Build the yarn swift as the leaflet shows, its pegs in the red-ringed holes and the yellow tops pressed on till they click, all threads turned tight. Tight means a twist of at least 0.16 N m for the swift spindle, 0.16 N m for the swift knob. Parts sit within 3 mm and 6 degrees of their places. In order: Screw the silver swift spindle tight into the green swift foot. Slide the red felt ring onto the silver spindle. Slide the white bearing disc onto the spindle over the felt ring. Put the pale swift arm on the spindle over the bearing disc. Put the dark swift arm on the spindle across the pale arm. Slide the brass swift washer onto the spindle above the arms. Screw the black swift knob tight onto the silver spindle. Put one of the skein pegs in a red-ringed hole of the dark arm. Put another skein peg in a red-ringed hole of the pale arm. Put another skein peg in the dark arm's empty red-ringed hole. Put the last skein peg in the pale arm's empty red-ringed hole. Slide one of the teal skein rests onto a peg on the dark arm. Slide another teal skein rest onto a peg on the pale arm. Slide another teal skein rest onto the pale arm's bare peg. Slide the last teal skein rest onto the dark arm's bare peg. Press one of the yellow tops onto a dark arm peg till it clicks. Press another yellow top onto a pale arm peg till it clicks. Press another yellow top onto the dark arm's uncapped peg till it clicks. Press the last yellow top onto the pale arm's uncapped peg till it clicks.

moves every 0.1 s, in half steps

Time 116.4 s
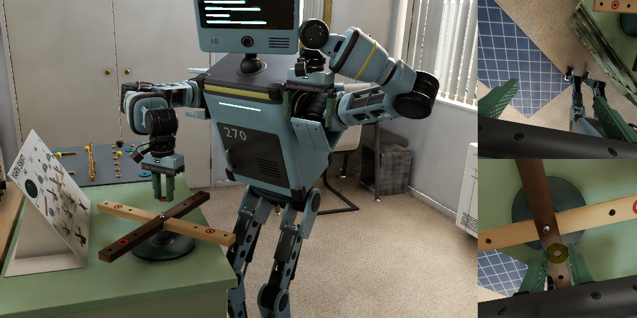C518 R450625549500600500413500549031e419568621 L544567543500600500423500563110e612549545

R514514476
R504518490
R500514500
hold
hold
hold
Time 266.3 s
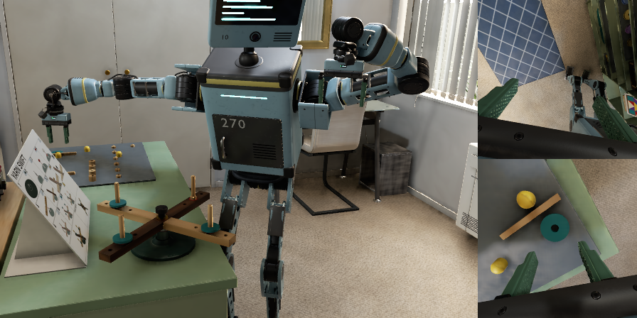C518 R305645750500600500400500508060e382582750 L577567599500600500405500530110e640548627

R498512502
hold
R500500500
hold
R498502498
R498510487
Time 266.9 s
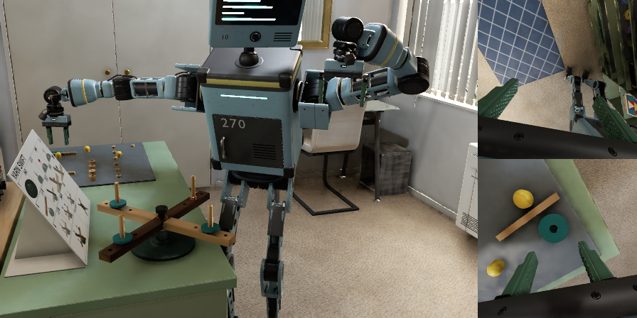C518 R305646750500600500400500508060e381582750 L577567599500600500405500530110e640548627

R498518475e495516491
R497528469e498516489
R497534469
R499530482
R497518491
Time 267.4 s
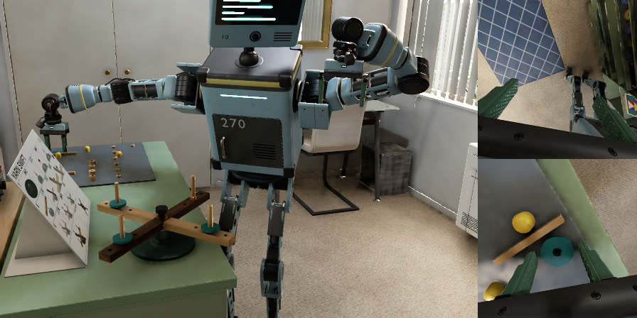C518 R304653744500600500400500508060e380585747 L577567599500600500405500530110e640548627

R500510500
hold
hold
R500500500500500500476
hold
R500502500
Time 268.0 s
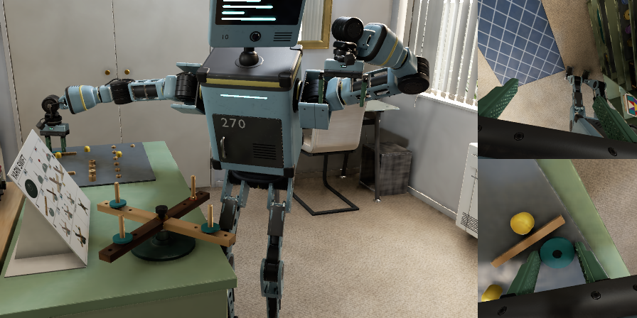C518 R304654744500600500400500508045e380585746 L577567599500600500405500530110e640548627

hold
hold
hold
R500486500
R500470498500500500490
R507458493
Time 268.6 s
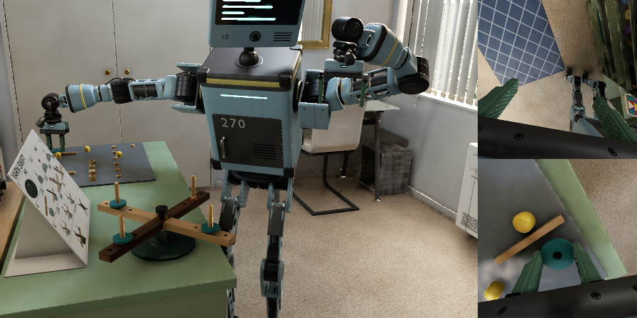C518 R304652744500600500400500508043e380584747 L577567599500600500405500530110e640548627

R519454483
R536464468
R554478448e534508550
R568484435
R575484428
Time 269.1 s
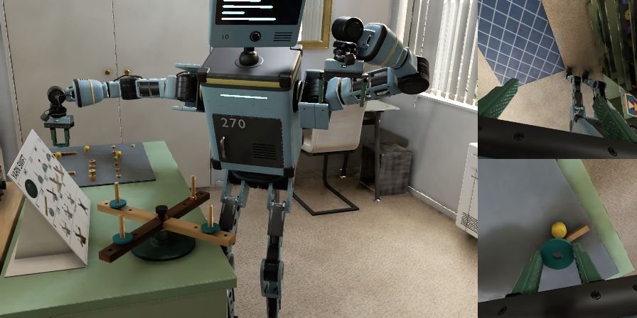C518 R315643733499600501400499508043e388583759 L577567599500600500405500530110e640548627

R580484424e531506534
R582484423e524510524
R580484422
R580484422498500498500
R581484421e502500502
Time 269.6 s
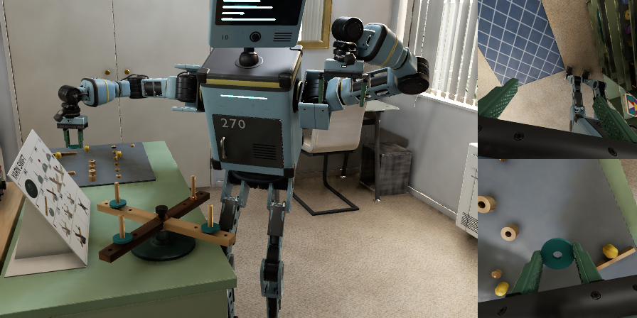C518 R336638713499600501400499508043e393583765 L577567599500600500405500530110e640548627

R582484423e498504498
R580484422e491504490
R581486421e485502483
R581484421e476496474
R580484422e474494473
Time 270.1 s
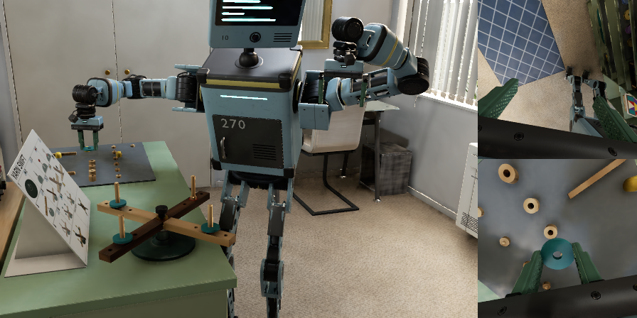C518 R358634692499600501400499508043e390584762 L577567599500600500405500530110e640548627

R580482422e468492462
R580484422e463490453
R580484422e461488445
R580484422
R580482424
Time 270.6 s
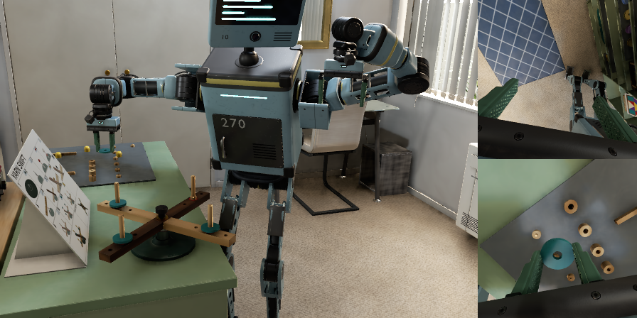C518 R379629672500600501400499508043e380580748 L577567599500600500405500530110e640548627

R580482424
R580484424
R580484422
R580482422
R580482422
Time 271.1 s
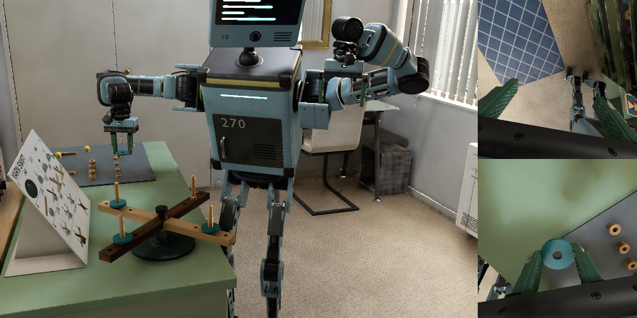C518 R400624651500600501400499508043e370573721 L577567599500600500405500530110e640548627

R580484424498500500500e489466385
R580484424e500462384
R580482424e510466382
R580482424e520470382
R580482424e530472385
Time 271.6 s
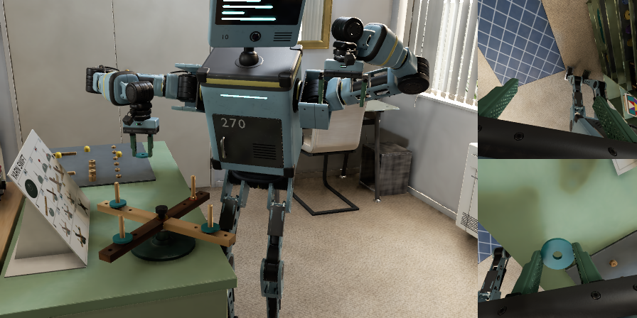C518 R421620631499600500400499508043e372564689 L577567599500600500405500530110e640548627

R580482422498500498500e542472387
R580484424e546476396
R580482424e553478402
R580484426e561484405
R580482424e566482412
